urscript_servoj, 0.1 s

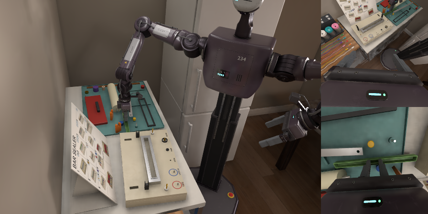R joints 47 102 -92 105 -43 -1 -38, 252 -517 919, 3 3 -100, 76 65 4, 23. L joints 137 66 -125 102 -63 53 48, 469 217 1288, -2 -67 -74, -100 3 0, 110. Torso joints 878. Base. Camera 1234 160 1830, -75 -34 -57, -46 89 6
servoj([0.8178, 1.7756, -1.6096, 1.8341, -0.7452, -0.0183, -0.6716]) # right
rq_move(202) # right
servoj([2.3867, 1.1470, -2.1761, 1.7811, -1.1052, 0.9306, 0.8396]) # left
rq_move(0) # left
set_torso([0.878])
set_base([0.000, 0.000, 0.0000])

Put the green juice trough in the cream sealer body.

servoj([0.8235, 1.7935, -1.5940, 1.8516, -0.7669, -0.0150, -0.6689]) # right
rq_move(216) # right
set_base([0.000, 0.000, -0.0002])
